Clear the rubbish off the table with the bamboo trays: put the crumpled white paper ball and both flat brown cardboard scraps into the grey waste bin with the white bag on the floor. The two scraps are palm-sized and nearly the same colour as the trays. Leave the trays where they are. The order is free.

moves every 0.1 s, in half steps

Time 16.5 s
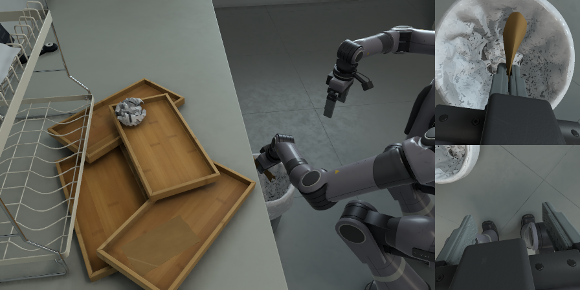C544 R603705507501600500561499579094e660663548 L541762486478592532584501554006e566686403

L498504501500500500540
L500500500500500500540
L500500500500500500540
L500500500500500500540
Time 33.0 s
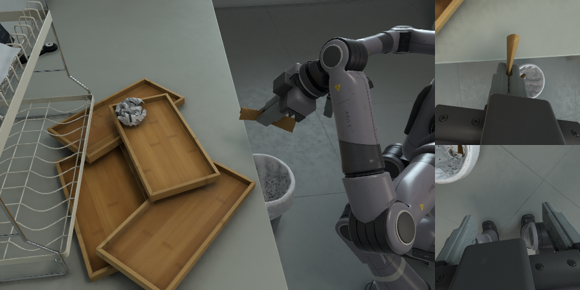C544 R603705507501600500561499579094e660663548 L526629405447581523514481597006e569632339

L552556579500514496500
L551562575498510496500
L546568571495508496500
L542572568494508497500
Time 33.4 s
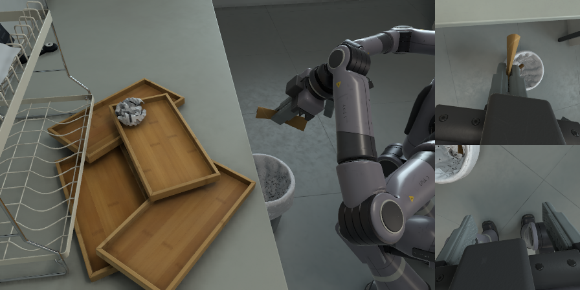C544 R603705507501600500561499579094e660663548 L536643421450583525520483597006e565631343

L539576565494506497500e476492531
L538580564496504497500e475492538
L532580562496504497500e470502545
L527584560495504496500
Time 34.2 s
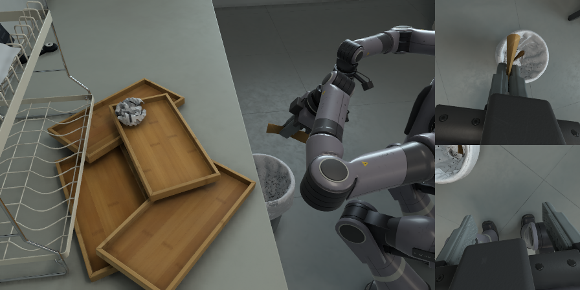C544 R603705507501600500561499579094e660663548 L547680448455587521525490596006e552635366

L507592553498502496500e480528560
L504594550498502496500
L501594549498502496500
L497596547
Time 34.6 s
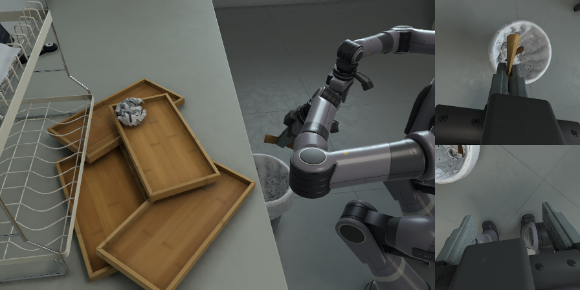C544 R603705507501600500561499579094e660663548 L548701459458589520525491596006e548643379

L494594544501502497500
L491594543500502496500e501538545
L487596543
L487596543501502497500
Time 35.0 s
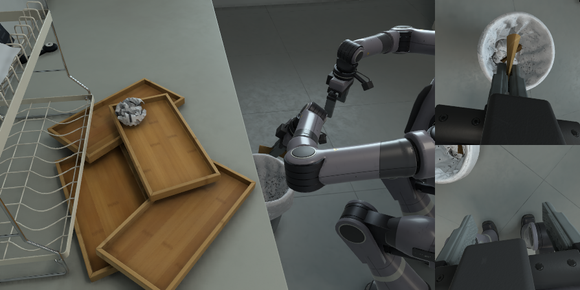C544 R603705507501600500561499579094e660663548 L546723469460590519526491596006e549653390

L486596541
L486594541501502497500e515544546
L486596541e519544553
L484594542501500497500e525546552
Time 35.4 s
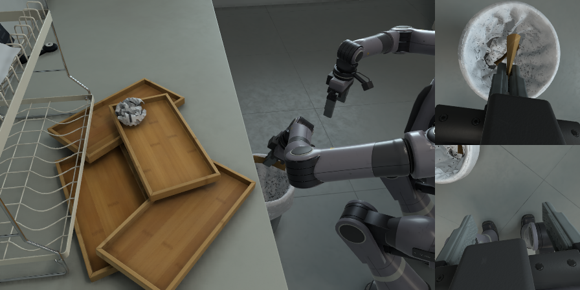C544 R603705507501600500561499579094e660663548 L543744478462591520527490596006e552663401

L484596542500500496500e531548556
L485590540
L488568529501502497500
L491538518502502499540
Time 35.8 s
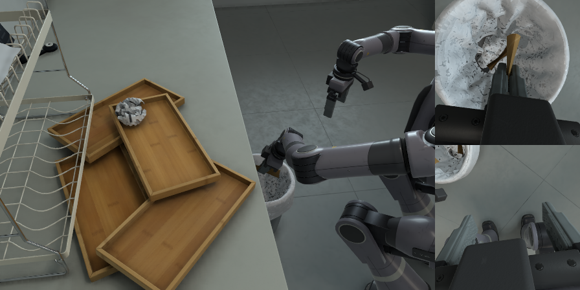C544 R603705507501600500561499579094e660663548 L541761485465592520527489596006e560673412

L493516508500500500540
L497504504500500500540
L496498500500500500540
L497500499500500500540
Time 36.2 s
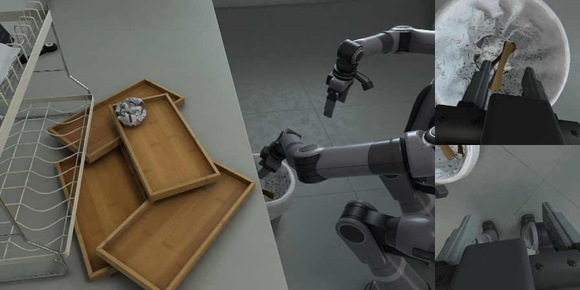C544 R603705507501600500561500579094e660663548 L541763486465592520527489596046e561675414

L497500499500500500540
L500500500500500500540
L500500500501500502540
L500500500501500502521
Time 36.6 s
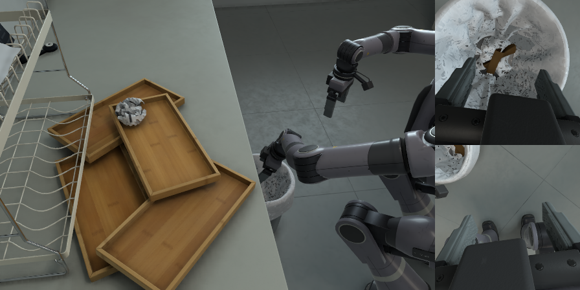C544 R603705507501600500561500579094e660663548 L540763486465591520527489596086e561675414

L499500498
hold
hold
hold
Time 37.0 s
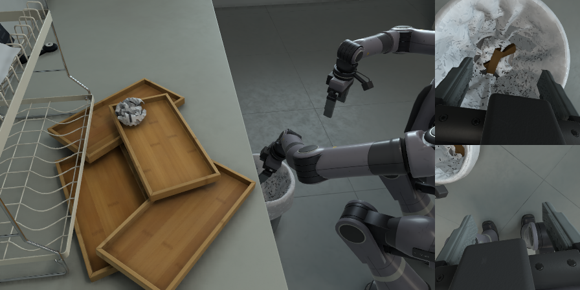C544 R603705507501600500561500579094e660663548 L540763486465591520527489596093e561675414

hold
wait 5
L499478494
L496454484500498500500
L494426476498498501500e467456463
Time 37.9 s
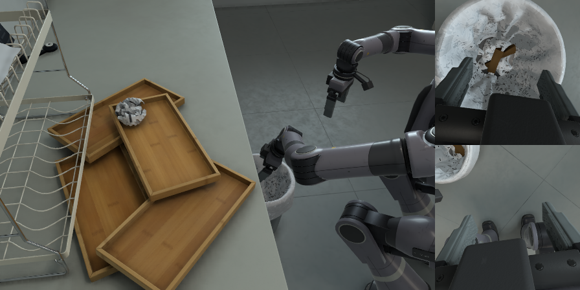C544 R603705507501600500561500579094e660663548 L540756484464591520526489596093e558672411

L495410469498498501500e463446456
L493400465499498503500e466442452
L493400465
L493398465498498501500
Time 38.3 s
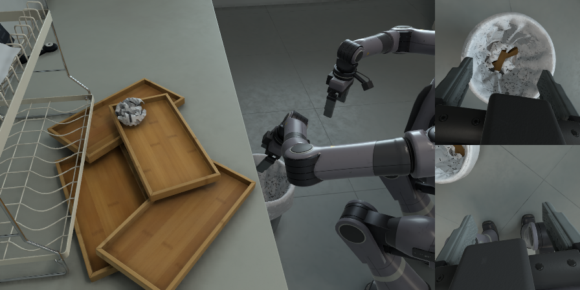C544 R603705507501600500561500579094e660663548 L539734476463591519526490596093e551660400

L493400465496498502500
L493398465497498504500e486446456
L493398465e489446458
L491400466498498501500e493446461
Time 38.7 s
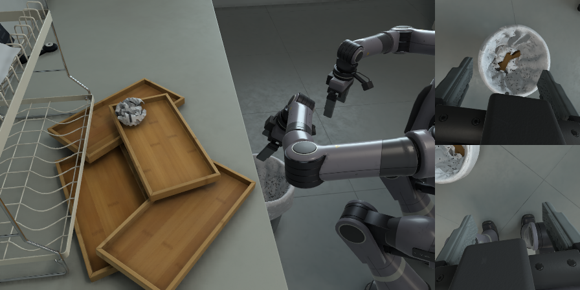C544 R603705507501600500561500579094e660663548 L538714469461590518525491596093e548649390

L491398466498498501500
L492398468496498502500
L491400466496498502500
L490398467496498502500
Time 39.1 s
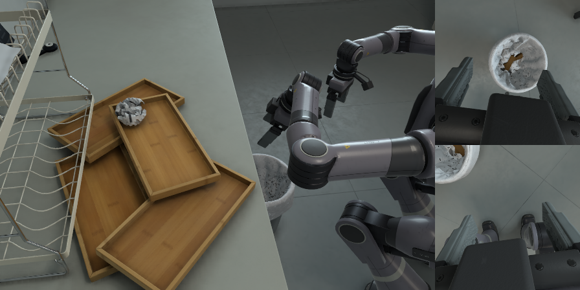C544 R603705507501600500561500579094e660663548 L536689461459590516523493597093e548639382

L490398467496498502500
L490398467496498502500e507456474
L488398468496496502500e508454476
L489398470
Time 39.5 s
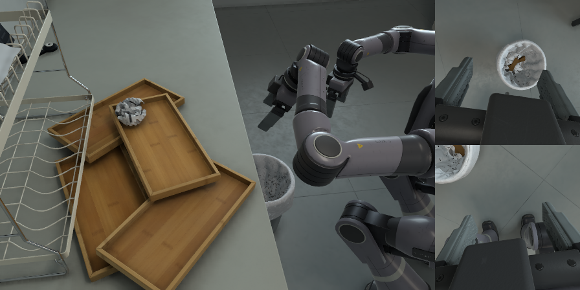C544 R603705507501600500561500579094e660663548 L534666454457589514522495597093e549630376

L486400469496496502500
L481400467497496504500
L471404466497496504500
L455412462496498505500
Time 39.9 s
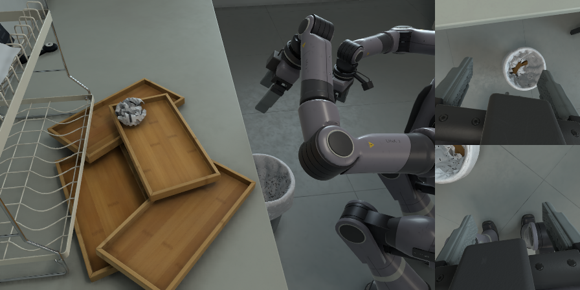C544 R603705507501600500561500579094e660663548 L530647447456589511520497598093e551623373

L443420460497498506500
L430432457500498509500e510482484
L419442457501498511500e510482484
L410454457499498512500
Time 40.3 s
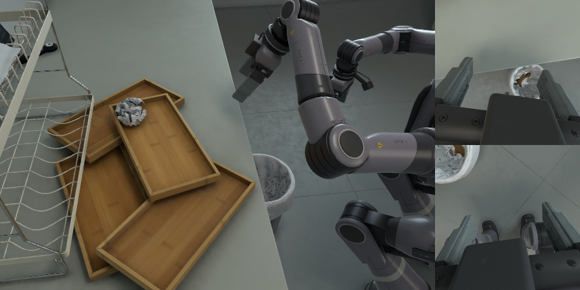C544 R603705507501600500561500579094e660663548 L512630436450586510519499598093e553618370

L408464458499500512500
L403470458501500511500
L402474459502500512500
L400480460502500512500
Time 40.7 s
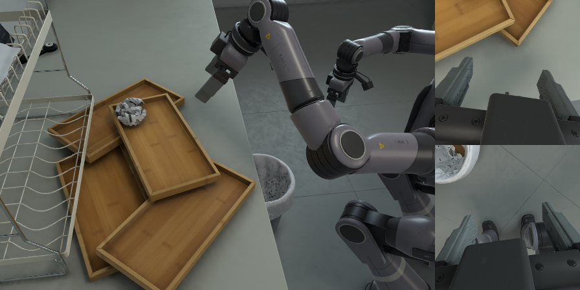C544 R603705507501600500561500579094e660663548 L491624427443582511519500598093e554618369

L398486461502500512500
L397488463503500514500e497494515
L399488463503502514500e496490522
L399486463502502512500e494488539
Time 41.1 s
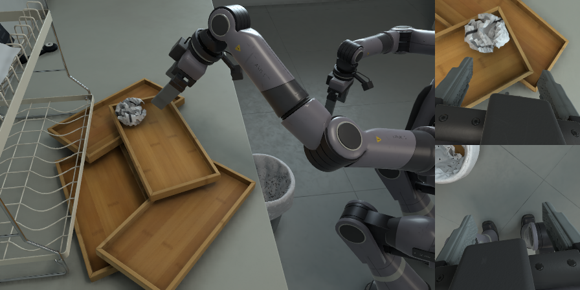C544 R603705507501600500561499579094e660663548 L469621418437576513520500598093e553617373

L403488465502500512500e495484550
L426490475501500511500
L453494484500500509500
L478496496
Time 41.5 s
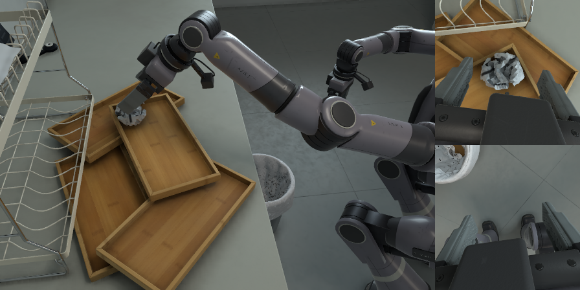C544 R603705507501600500561499579094e660663548 L455619412432572514520500598093e552614383

hold
L499500503
hold
hold
hold
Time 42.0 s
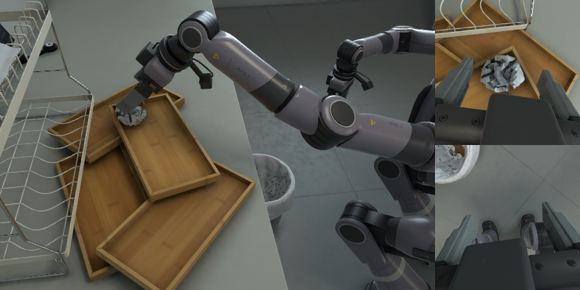C544 R603705507501600500561500579094e660663548 L455619413432572514520500598093e552614384

L496506500
L492514497
L488522499
L487526498
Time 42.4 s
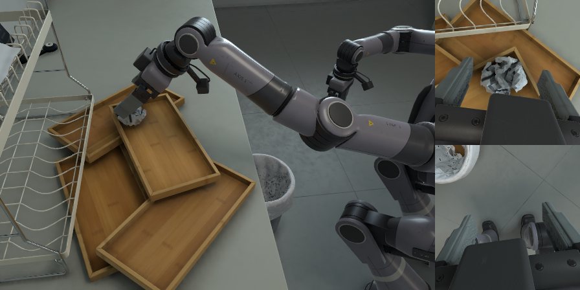C544 R603705507501600500561500579094e660663548 L453622412432572514520500598093e552615384

L490528498
L493526499
L496518502
L498510501
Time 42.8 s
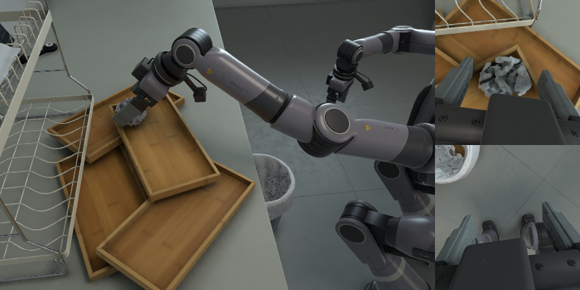C544 R603705507501600500561500579094e660663548 L452627412432572513520500598093e551618383

L499504498
hold
hold
L501500502502500499460
L500500500502500499460
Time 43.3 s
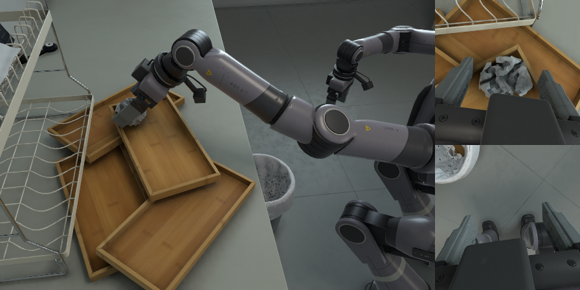C544 R603705507501600500561500579094e660663548 L452628412432572514520500598093e551618383

L500500500500500500460
hold
L500500500500500500460
L500500500500500500490
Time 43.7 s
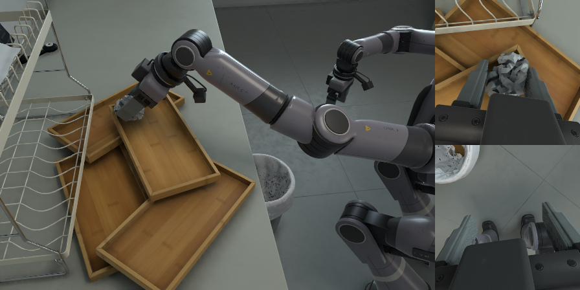C544 R603705507501600500561500579094e660663548 L452628412432572514520500598054e551618383

L500500500500500500490
L500500500500500500490
L500500500500500500490
L500500500500500500490
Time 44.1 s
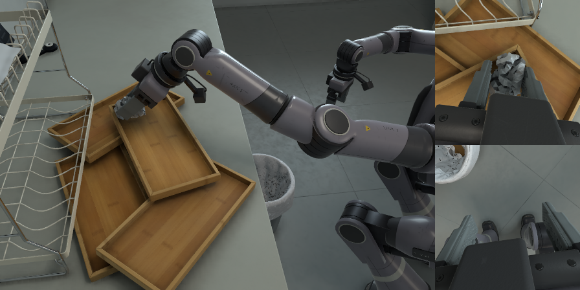C544 R603705507501600500561500579094e660663548 L452628412432572514520500598044e551618383

L500500500500500500490
L500500500500500500490
L500500500500500500490
L500500500500500500490
hold
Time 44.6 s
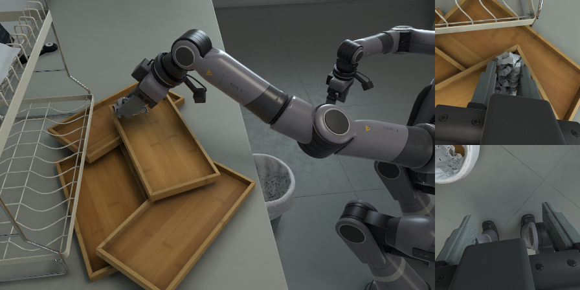C544 R603705507501600500561500579094e660663548 L452628412432572514520500598026e551618383

L500500500500500500490
L500500500500500500490
L500500500500500500490
L500500500500500500491
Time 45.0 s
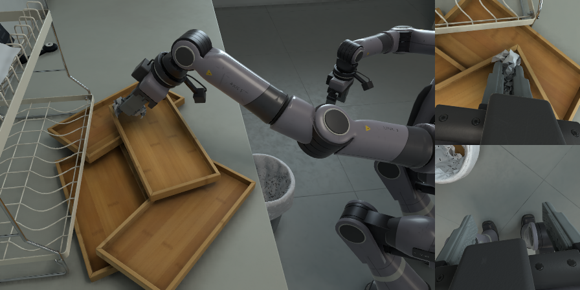C544 R603705507501600500561500579094e660663548 L452628412432572514520500598015e551618383

L500500500500500500493
L500500500500500500494
L500500500500500500495
L500500500500500500495
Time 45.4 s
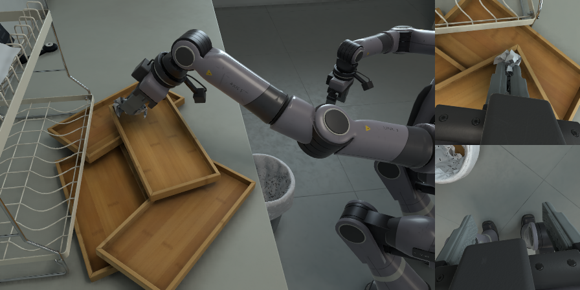C544 R603705507501600500561500579094e660663548 L452628412432572514520500598008e551618383

hold
hold
hold
L502490499
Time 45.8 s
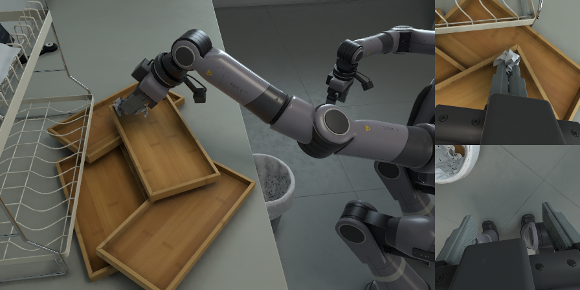C544 R603705507501600500561500579094e660663548 L452627412432572514520500598006e551618383

L504478498
L514462497
L523454497
L524456494
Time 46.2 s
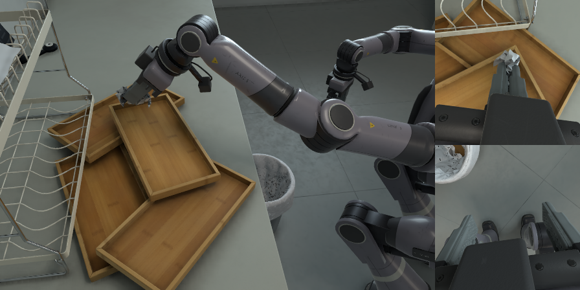C544 R603705507501600500561500579094e660663548 L455619412432572514520500598006e552615383

L519470497
L510486497
hold
hold
hold
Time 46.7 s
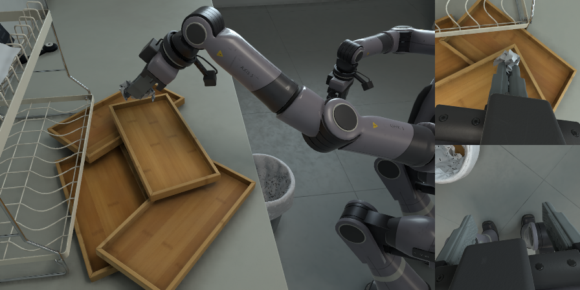C544 R603705507501600500561500579094e660663548 L457616411432572514520500598006e552613382

L522502511
L546502523500502500500
L571504533500506500500
L592506542501508497500e509516443
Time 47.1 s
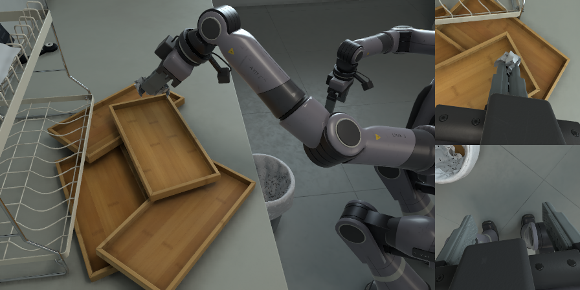C544 R603705507501600500561500579094e660663548 L466616416432572515522500598006e553617373

L601508546501508497500e512510451
L602508548501508497500
L601510546501508497500
L601510546501508497500
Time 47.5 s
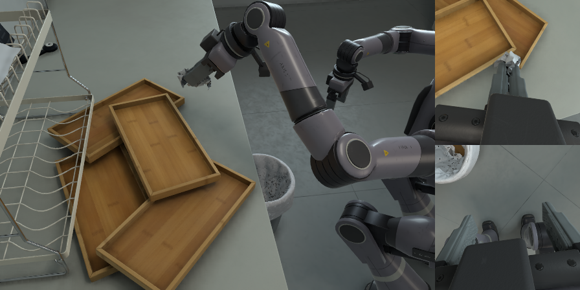C544 R603705507501600500561500579094e660663548 L488618426433572519527499596006e555619364

L600514549500508496500
L600520549499508494500
L598528550498508492500e499492507
L596536549497506490500e498490513
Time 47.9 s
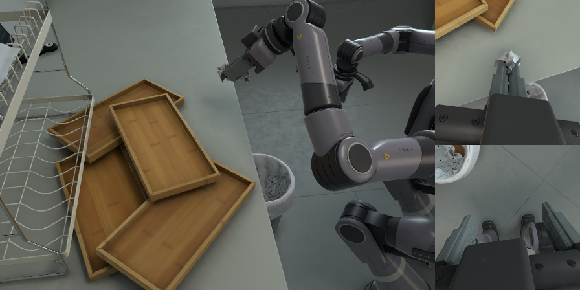C544 R603705507501600500561500579094e660663548 L510622436437574522532499595006e555619364

L591548549497506486500
L584562549495506482500
L565578543493506479500
L550592535491504475500
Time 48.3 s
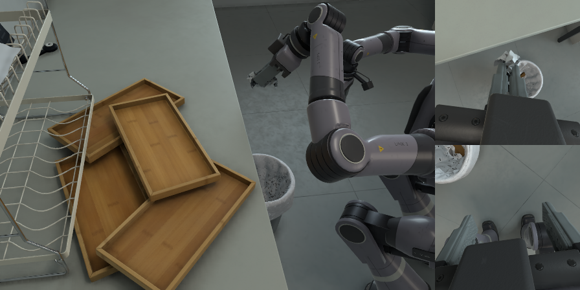C544 R603705507501600500561500579094e660663548 L528635447447582522536499593006e553620369

L534602530491502475500e489520522
L522606529491502478500
L515608528492502481500
L512606528496500484500
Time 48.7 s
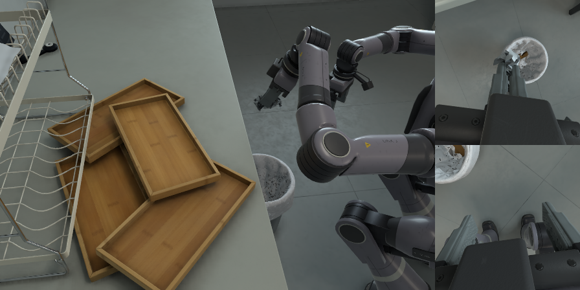C544 R603705507501600500561500579094e660663548 L533656452460590517537499593006e550626374

L513606529496500488500
L512606532497500490500e491534530
L510604533498500492500e492530529
L510604531499500494500
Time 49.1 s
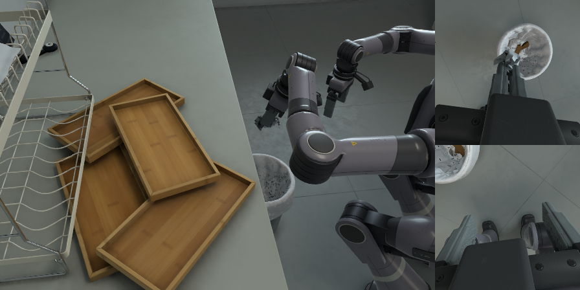C544 R603705507501600500561500579094e660663548 L535679459469594514536498593006e548633381

L510604531500500496500
L510604533500500496500
L510602533
L509602534499500498500e503544544
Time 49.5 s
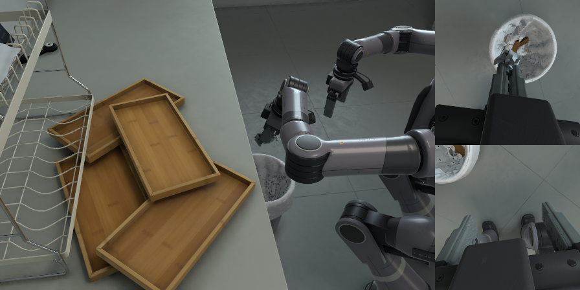C544 R603705507501600500561500579094e660663548 L537702466472595513536498593006e548644389

L509602534e505542545
L509602534e509546543
L508604532502500499500e513554547
L508602532e518554547
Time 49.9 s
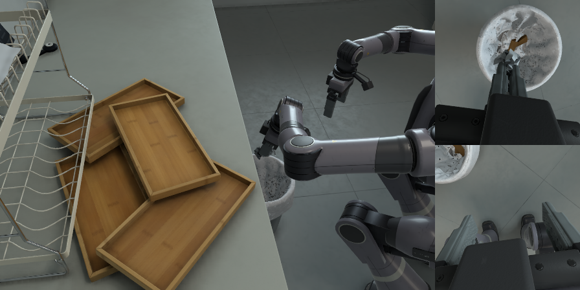C544 R603705507501600500561499579094e660663548 L539728475473596512535498594006e550654400

L509602534e522554547
L507602535500500500500e529556555
L507602535499498498500e536556556
L508596532e541556553
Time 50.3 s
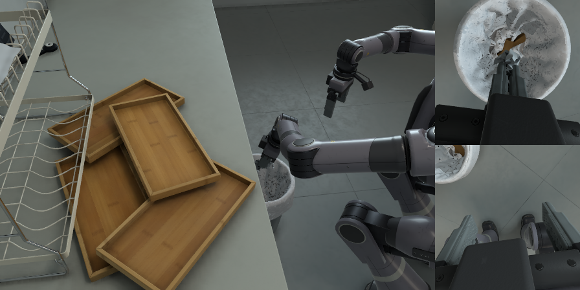C544 R603705507501600500561499579094e660663548 L540748481474596511535498594006e556667412

L506570524502500499500e533542537
L501542515502500499540e522524525
L499520507500500500540
L501506502500500500540
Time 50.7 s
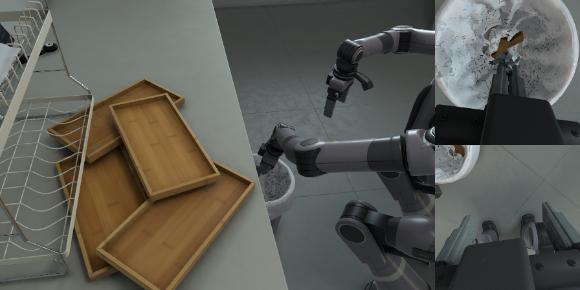C544 R603705507501600500561499579094e660663548 L541762486475596511534498594006e562673418

L500500500501500502540
L498498501501500502540
L498498501500500500540
L498498501500500500540
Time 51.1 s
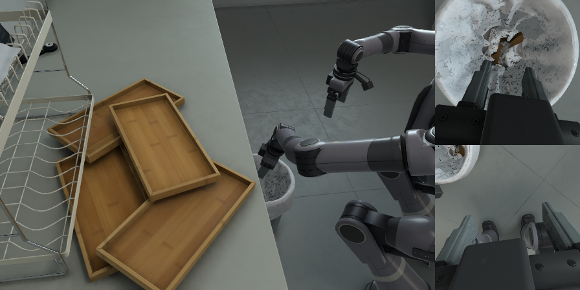C544 R603705507501600500561500579094e660663548 L542762486474596512534498594046e562673418

L500500500500500500540
L500500500500500500540
hold
hold
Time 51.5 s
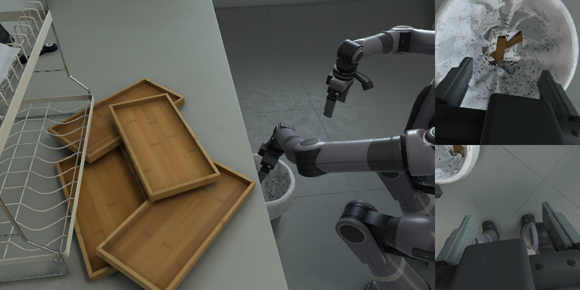C544 R603705507501600500561500579094e660663548 L541762486475596512534498594094e562673418

hold
hold
hold
hold
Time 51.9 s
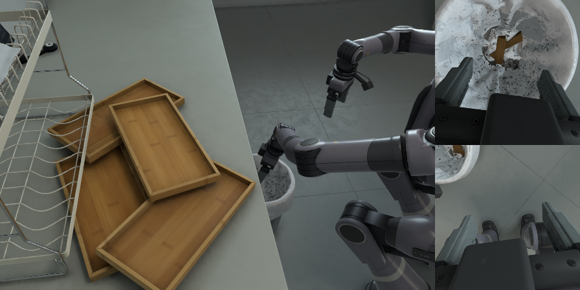C544 R603705507501600500561500579094e660663548 L541762486475596512534498594094e562673418

hold
hold
L507482501498498492500
L513460504494494485500
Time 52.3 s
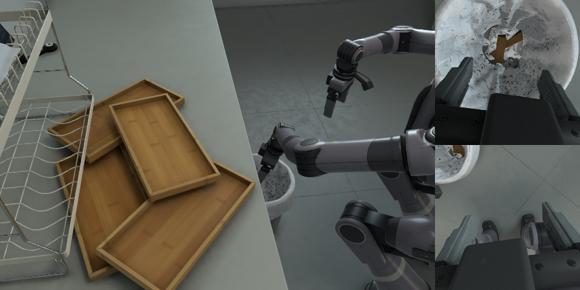C544 R603705507501600500561500579094e660663548 L542761486477597511534497594094e561672418

L520436508492490477500
L527422508491490471500
L530412509490488469500
L530416509490488469500
